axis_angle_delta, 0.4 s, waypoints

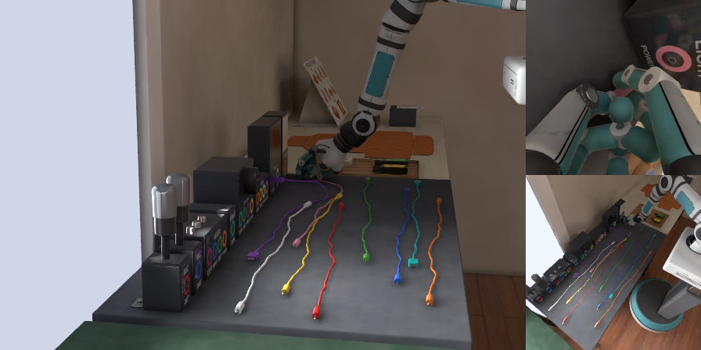R 680 -304 5, 69 -19 -69, -4 -97 22, 15, tips 0 12 126, 15 -7 147, 8 15 147, 14 -10 106, 22 8 82. Base. Camera 360 1984 519, 19 -96 -21, -98 -19 0

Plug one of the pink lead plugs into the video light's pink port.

position: -0.3 0.1 -0.3; rotation: 0.36 0.93 0.10 0.7; gripper: 2.6; thumb: 0.0 1.6 -2.4; index: -0.9 1.8 -0.9; middle: 0.5 -1.9 -0.9; ring: -0.2 -0.7 -1.1; little: -0.2 -0.2 1.2
base: 0.0 0.0 0.0
